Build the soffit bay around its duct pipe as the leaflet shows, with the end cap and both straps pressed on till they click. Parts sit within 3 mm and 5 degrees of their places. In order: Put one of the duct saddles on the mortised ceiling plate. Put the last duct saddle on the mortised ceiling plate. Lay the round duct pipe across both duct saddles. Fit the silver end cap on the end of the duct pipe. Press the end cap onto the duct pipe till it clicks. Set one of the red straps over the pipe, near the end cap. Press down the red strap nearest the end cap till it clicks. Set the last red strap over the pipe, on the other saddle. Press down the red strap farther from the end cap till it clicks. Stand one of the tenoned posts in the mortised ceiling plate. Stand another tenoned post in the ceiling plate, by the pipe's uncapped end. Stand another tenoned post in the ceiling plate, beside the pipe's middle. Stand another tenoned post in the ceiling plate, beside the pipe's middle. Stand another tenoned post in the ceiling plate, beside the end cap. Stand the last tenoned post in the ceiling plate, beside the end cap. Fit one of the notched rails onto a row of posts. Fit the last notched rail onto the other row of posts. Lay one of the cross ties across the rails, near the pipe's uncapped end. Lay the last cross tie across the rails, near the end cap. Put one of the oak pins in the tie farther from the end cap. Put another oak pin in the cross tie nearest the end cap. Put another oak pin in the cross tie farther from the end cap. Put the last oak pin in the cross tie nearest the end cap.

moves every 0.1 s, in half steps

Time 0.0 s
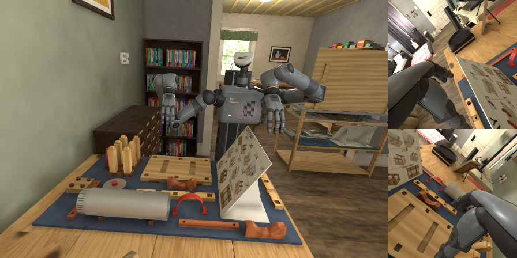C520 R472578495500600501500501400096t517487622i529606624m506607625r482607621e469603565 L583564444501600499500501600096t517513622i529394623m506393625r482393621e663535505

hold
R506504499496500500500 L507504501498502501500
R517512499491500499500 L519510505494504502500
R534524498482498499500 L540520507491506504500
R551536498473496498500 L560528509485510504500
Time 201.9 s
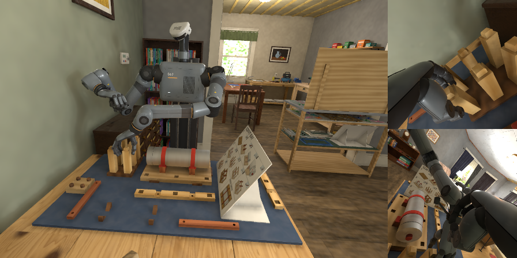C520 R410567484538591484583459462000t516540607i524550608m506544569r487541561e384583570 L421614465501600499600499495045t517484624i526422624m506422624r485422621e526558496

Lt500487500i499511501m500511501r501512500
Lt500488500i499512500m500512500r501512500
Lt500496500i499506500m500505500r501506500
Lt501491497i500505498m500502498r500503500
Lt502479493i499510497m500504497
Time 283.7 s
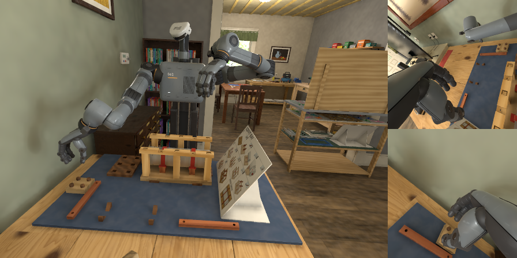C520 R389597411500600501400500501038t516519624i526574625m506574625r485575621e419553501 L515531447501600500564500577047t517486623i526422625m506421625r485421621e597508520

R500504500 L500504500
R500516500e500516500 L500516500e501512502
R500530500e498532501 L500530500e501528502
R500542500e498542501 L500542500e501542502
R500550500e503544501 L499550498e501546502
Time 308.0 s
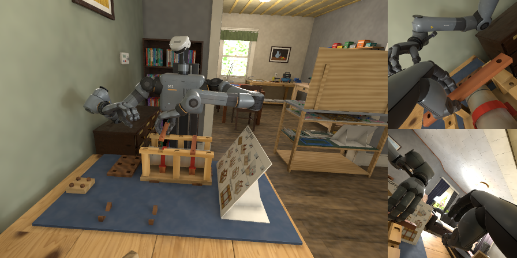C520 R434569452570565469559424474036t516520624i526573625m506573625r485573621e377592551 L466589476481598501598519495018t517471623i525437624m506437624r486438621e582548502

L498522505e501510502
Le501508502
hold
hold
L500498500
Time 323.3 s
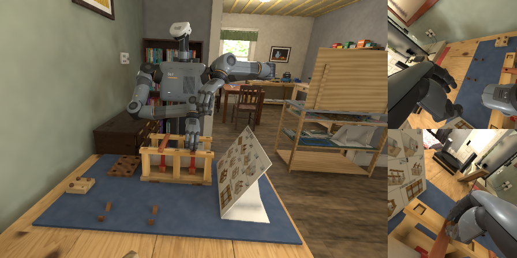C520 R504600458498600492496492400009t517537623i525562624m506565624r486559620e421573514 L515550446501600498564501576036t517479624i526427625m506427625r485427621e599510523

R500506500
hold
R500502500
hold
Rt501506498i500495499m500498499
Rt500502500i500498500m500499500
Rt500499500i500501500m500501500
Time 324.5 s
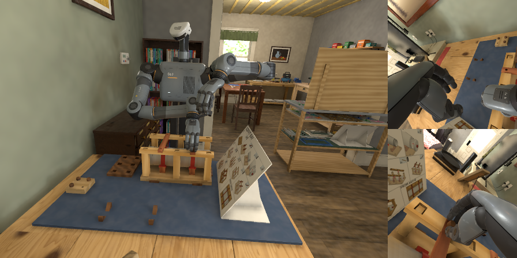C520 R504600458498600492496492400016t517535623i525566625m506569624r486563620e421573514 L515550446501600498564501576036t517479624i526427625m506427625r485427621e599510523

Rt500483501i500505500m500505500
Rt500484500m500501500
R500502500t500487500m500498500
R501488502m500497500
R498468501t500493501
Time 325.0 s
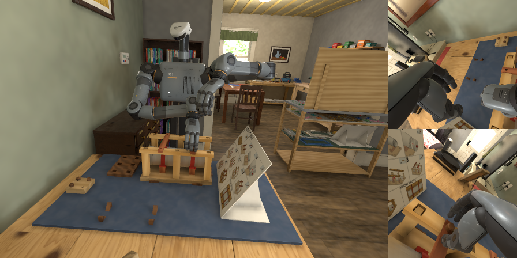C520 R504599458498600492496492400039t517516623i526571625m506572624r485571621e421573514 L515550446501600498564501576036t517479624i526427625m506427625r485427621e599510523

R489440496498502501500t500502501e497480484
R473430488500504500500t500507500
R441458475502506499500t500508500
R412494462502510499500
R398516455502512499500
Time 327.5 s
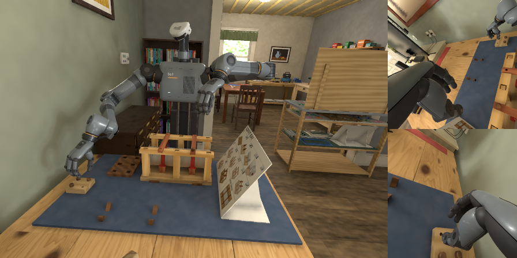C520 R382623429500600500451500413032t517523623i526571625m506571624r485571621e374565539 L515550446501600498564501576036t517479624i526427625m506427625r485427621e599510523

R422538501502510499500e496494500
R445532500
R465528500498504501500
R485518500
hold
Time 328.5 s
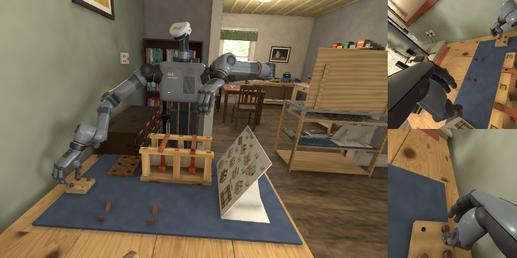C520 R368634430500600501447501415032t517523623i526571625m506571624r485571621e375565539 L515550446501600498564501576036t517479624i526427625m506427625r485427621e599510523

R500526500
R498526501
R500520500
R500510500
hold
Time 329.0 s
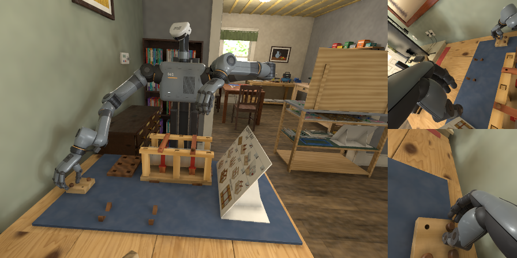C520 R368638430500600501447501415032t517523623i526571625m506571624r485571621e377567538 L515550446501600498564501576036t517479624i526427625m506427625r485427621e599510523

hold
Rt500504500i500495500m500496500r500496500
hold
Rt500504500i500495500m500496500r500496500
R500502500t500504500i500495500m500496500r500496500
Rt500504500i500495500m500496500r500496500
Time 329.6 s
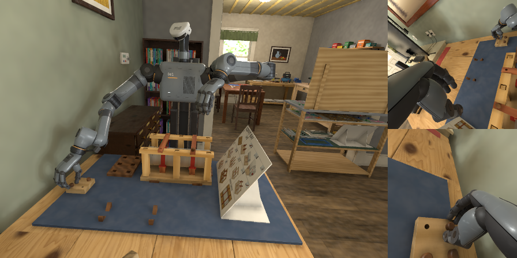C520 R368638430500600501447501415022t517526624i525564625m506565624r486565621e377567538 L515550446501600498564501576036t517479624i526427625m506427625r485427621e599510523

Rt500505500i500495500m500496500r500496500
Rt500505500i500499500m500496501r500496500
Rt500505500m500496501r500496500
Rt500505500i500501500m500495500r500496500
Rt500506500m500494500r500496500
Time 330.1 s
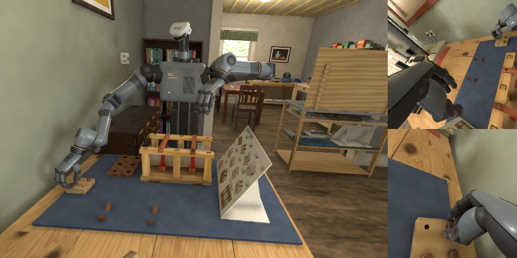C520 R368638430500600501447501415013t517532624i525563625m506560625r486559621e377567538 L515550446501600498564501576036t517479624i526427625m506427625r485427621e599510523

Rt500506498i500496499m500498499r500495500
Rt501512496i499492498m500497498
Rt502517494i499489497m500495497
Ri499492497m500494497
R500492500i499492497m500493497r500499500
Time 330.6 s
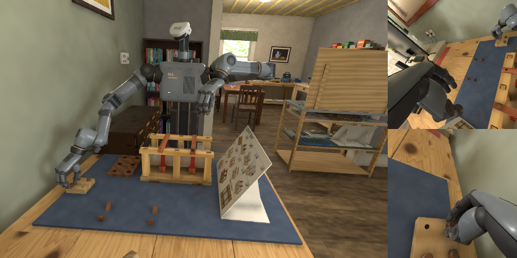C520 R368638430500600501447501415009t517534623i525560624m506560625r487555621e377567538 L515550446501600498564501576036t517479624i526427625m506427625r485427621e599510523

R500476500
R502454499t501516495
R504436500
R529430501500496500500
R566440502500490500500e486482504
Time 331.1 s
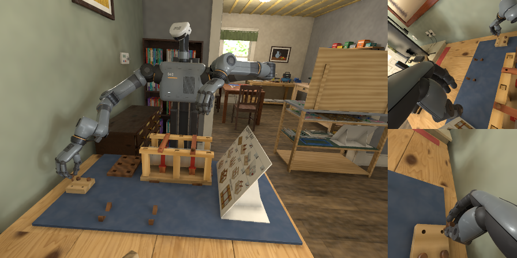C520 R372624430500600501448501414009t517534623i525560624m506560625r487554621e373564540 L514550446501600498564501576036t517479624i526427625m506427625r485427621e599510523

R594450501502486499500
R604454499502484499500
R607458500500484500500
R606460502500484500500
R605462507501484497500
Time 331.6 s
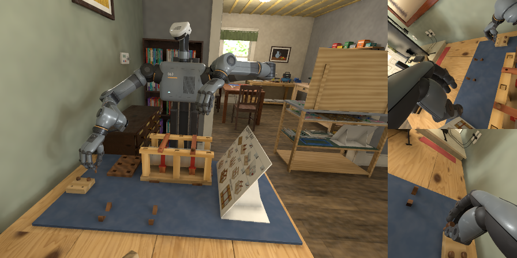C520 R400613430500600501461501408009t517534623i525560624m506560625r487554621e374563537 L515550446501600498564501576036t517479624i526427625m506427625r485427621e599510523

R605460511501484497500e513500479
R605460520500486500500e512500482
R602460526500486500500
R599460533502484499500
R597460539502484499500
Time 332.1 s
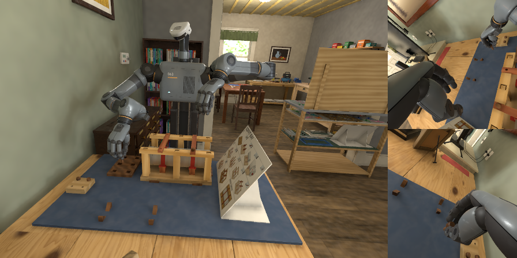C520 R428602437500600501475501403009t517534623i525560624m506560625r487554621e378564532 L515550446501600498564501576036t517479624i526427625m506427625r485427621e599510523

R593460545500484500500
R591462550500484500500
R588464553502484499500e514504483
R587466554502486499500e517502479
R582472554502486499500
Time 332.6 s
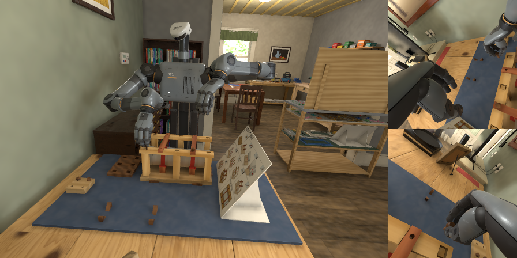C520 R452592451500600501488501401009t517534623i525560624m506560625r487554621e383566528 L515550446501600498564501576036t517479624i526427625m506427625r485427621e599510523

R577476552500486500500
R562488543500488500500
R545504529502492499500
R524510516
R509506507
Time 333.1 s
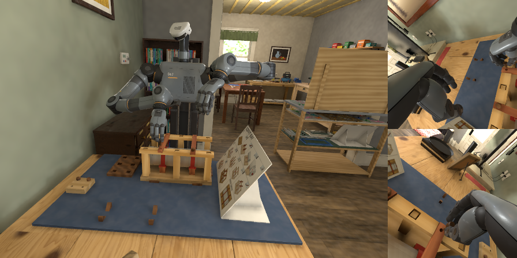C520 R464591459500600502496502400009t517534623i525560624m506560625r487554621e388569525 L515550446501600498564501576036t517479624i526427625m506427625r485427621e599510523

hold
hold
R500506500497500499500
R502514499494500501500
R503518501494500502500
R500518500
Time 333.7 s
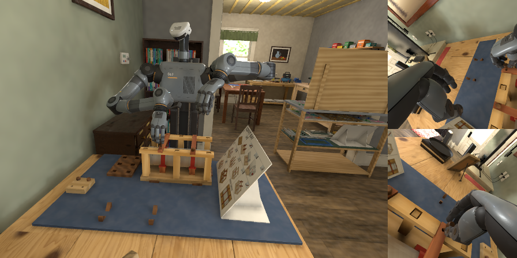C520 R465594459500600499496499400009t517534623i525560624m506560625r487554621e388570526 L515550446501600498564501576036t517479624i526427625m506427625r485427621e599510523

R500516500
R500516500
R500516500
R501518502
R503518501
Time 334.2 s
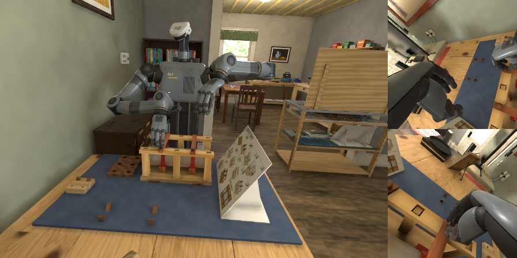C520 R465598459499600499496499400009t517534623i525560624m506560625r487554621e388571528 L515550446501600498564501576036t517479624i526427625m506427625r485427621e599510523

R502516499
R502510499
hold
hold
Rt502512496i500494498
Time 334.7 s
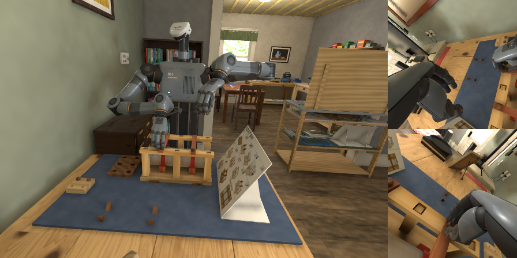C520 R465600459499600499496499400009t516534623i525560624m506560625r487554621e389571528 L515550446501600498564501576036t517479624i526427625m506427625r485427621e599510523

Rt501505499i500498499m500497499
Rt500499500i500501500m500501500
Rt500499500i500501500r500502500
R500500500498500501500t500498500i500501500m500502500r500503500
Rt500498500i500502500m500502500r500503500
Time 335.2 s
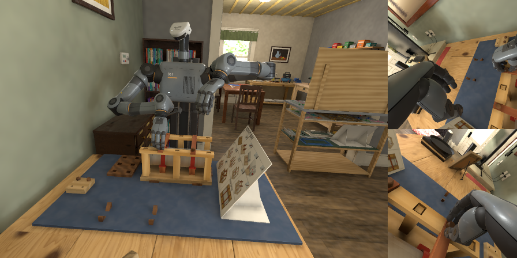C520 R465600459499600498496498400013t516532623i525562624m506563625r487556621e389571528 L515550446501600498564501576036t517479624i526427625m506427625r485427621e599510523

Rt500494500i500505500m500505500r499506500
Rt500488500i501510500m500509499r499514500
Rt500488500i501507501m500507500
Rt500490500m500504500
Rt501494500i500501500
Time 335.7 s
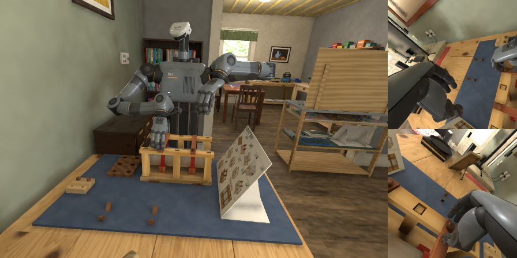C520 R465600459499600498496498400034t517520623i526571625m506571625r485570621e389571528 L515550446501600498564501576036t517479624i526427625m506427625r485427621e599510523

hold
hold
R500486500t500499500
R500468500t500501500e497488488
R500440500t500504500e499480478
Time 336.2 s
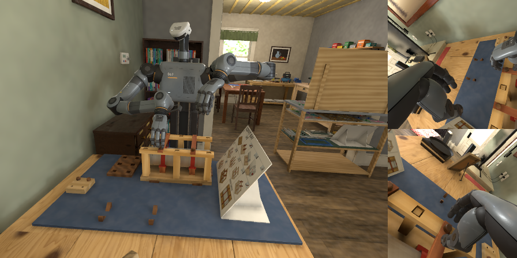C520 R465596459499600498496498400036t517518623i526571625m506571625r485571621e388570527 L515550446501600498564501576036t517479624i526427625m506427625r485427621e599510523

R498418501e503478472
R498400501t499503500e509474466
R499394498503500501500e513470460
R493396488507500501500
R484410474514498503500t500501500e514448451
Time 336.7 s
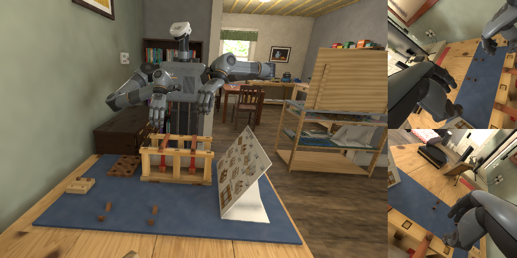C520 R464569457499600501496501400032t516522623i526571625m506571625r485571621e391563518 L515550446501600498564501576036t517479624i526427625m506427625r485427621e599510523

R465462459521498504500e490444467
R443520448526500504500e479464492
R427556457519500503500
R420566471509500501500
R417568484500500500500
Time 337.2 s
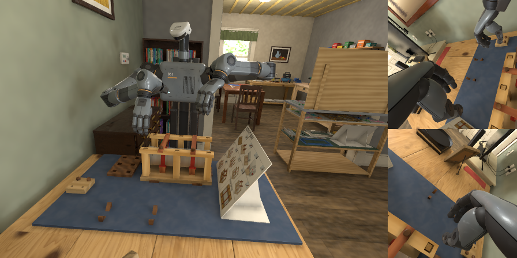C520 R447578447496598517496517402032t517523623i526571625m506571625r485571621e385557518 L515550446501600498564501576036t517479624i526427625m506427625r485427621e599510523

R416568488
R418568492496500500500
R416570493493500499500e465524565
R416570493493500499500
R414568493493502499500
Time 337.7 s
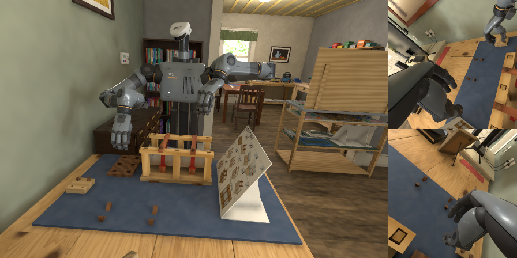C520 R424596445497599512497512401032t517523623i526571625m506571625r485571621e375562534 L515550446501600498564501576036t517479624i526427625m506427625r485427621e599510523

R415568495493502499500
R417568494493500499500
R417568494493500499500
R417568494492500497500
R415570495492500497500
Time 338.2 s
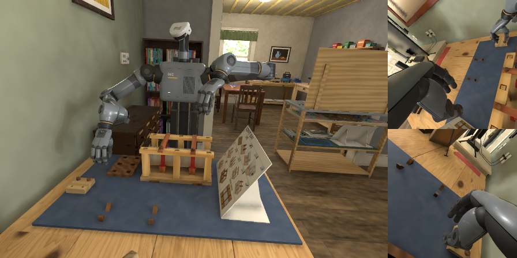C520 R402615443499600506497506400032t517523623i526571625m506571625r485571621e369563548 L515550446501600498564501576036t517479624i526427625m506427625r485427621e599510523

R415568495491502499500
R420564495493502499500
R428560494493500499500e497500512
R446546495
R462530497
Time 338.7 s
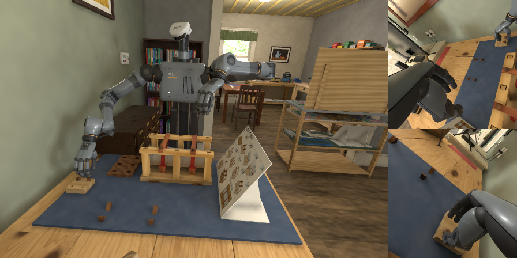C520 R383630442500600501497501400032t517523623i526571625m506571625r485571621e368564553 L514550446501600498564501576036t517479624i526427625m506427625r485427621e599510523

R480514500498502501500
R496504500
hold
R500500500
hold
R498508501
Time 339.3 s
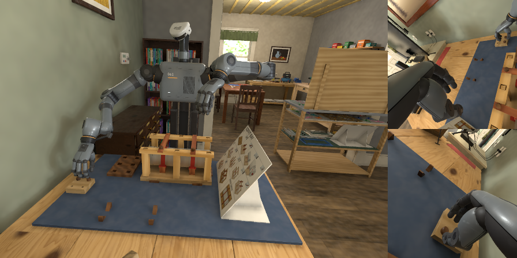C520 R381631442500600501496501400032t517523623i526571625m506571625r485571621e368564553 L515550446501600498564501576036t517479624i526427625m506427625r485427621e599510523

R496516502500498500500
R496524502
R497528499
R499526498
R502520499
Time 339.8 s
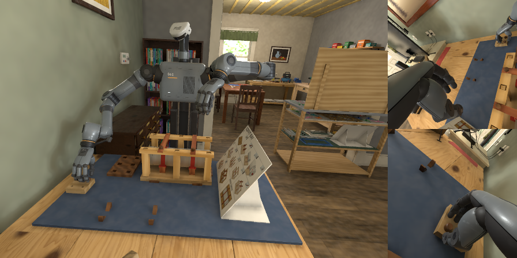C520 R381637442500600501497501400032t517523623i526571625m506571625r485571621e370566552 L515550446501600498564501576036t517479624i526427625m506427625r485427621e599510523

R500512500
hold
hold
hold
Rt500502500i500498500m500498500r500499500
Rt500504500i500496500m500495500r500496500
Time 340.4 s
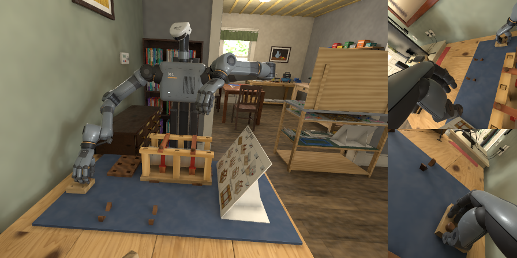C520 R381639442500600500497500400030t517523623i526570625m506570625r485570621e370567552 L515550446501600498564501576036t517479624i526427625m506427625r485427621e599510523

Rt500504500i500496500
Rt500504500i500495500m500495500r500496500
Rt500504500i500495500m500495500r500496500
Ri500495500m500495500r500496500
Rt500503500i499495500m500495500r500496500
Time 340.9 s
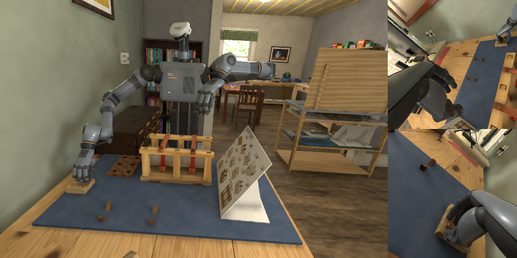C520 R381638441500600500497500400017t517529623i525565625m506562625r486564621e370567552 L515550446501600498564501576036t517479624i526427625m506427625r485427621e599510523

Rt500504500i499494500m500495500r500496500
Ri499494500m500495500r500496500
Rt500499500i499493500m500499500r500496500
Ri499493499r500496500
Ri499492499r500496500
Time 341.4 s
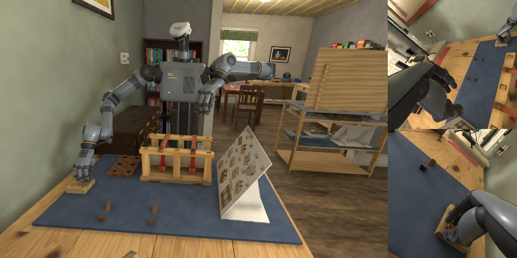C520 R381638441500600500497500400013t517529624i524557625m506559625r486557621e370567552 L515550446501600498564501576036t517479624i526427625m506427625r485427621e599510523

Rt500506499i500497499m500498499r501493500
Rt501513497i500495498m500496499
Rt502519495i499492497m500494498
Rt502518494i499491496
R499502503i499489496m500493497r500499500
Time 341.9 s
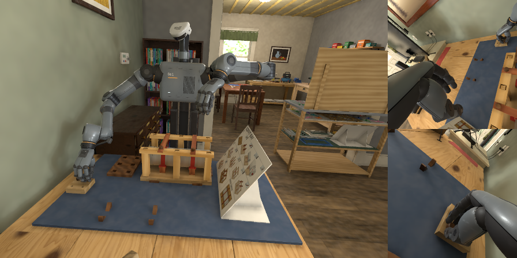C520 R381638442500600500497500400008t517532623i524556625m506559625r487551621e370567552 L515550446501600498564501576036t517479624i526427625m506427625r485427621e599510523

R499488503m500492497
R501470502t502516495
R509448501
R520432500t501511497i499493497m500493497
R541420500502502499500
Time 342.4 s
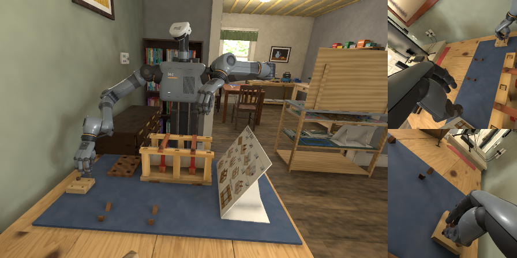C520 R384626442500600500496500400009t516532623i524556625m506559625r487550621e368564553 L514550446501600498565501576036t517479624i526427625m506427625r485427621e599510523

R561416500501502497500t502513496
R570414500499502498500t502515496i499492497
R571412498t502516495i499491497m500492497
R572416501t502517495i499490497
R577418506501496497500e498484475
